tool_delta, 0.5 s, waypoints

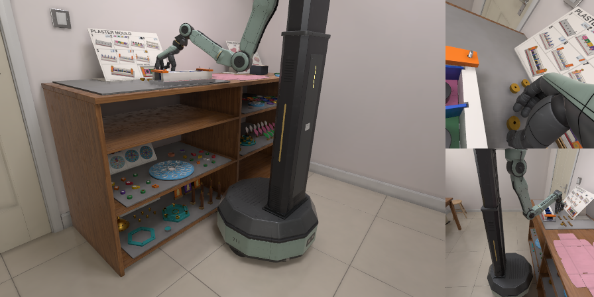R -317 123 1502, 0 100 0, -100 0 2, 36, tips 20 29 149, 31 84 150, 8 84 150, -14 48 79. Base. Camera 1045, 1 35 94, 100 -2 0

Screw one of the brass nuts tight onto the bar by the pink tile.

R500500513500500499501t500500500i500500500m500499500r500500500
